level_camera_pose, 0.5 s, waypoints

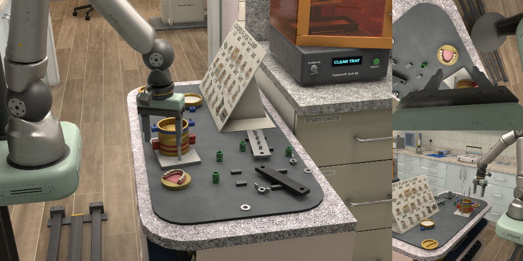R -100 613 1213, 0 100 0, -96 0 27, 73. Base. Camera 741, -1 44 90, 100 3 0
R475653553500600500404500527073 B500500500

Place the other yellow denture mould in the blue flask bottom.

R481663546500600500419500559073
